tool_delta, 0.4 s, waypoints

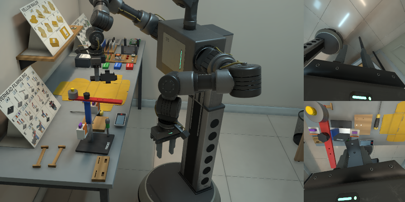R -247 664 1363, 0 100 0, -16 0 99, 35. L 77 746 899, 0 100 1, -88 0 -48, 42. Base. Camera 1002, 2 50 86, 100 -4 0

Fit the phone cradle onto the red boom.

R500501500500500500490 L499500500500500500500 B421495586
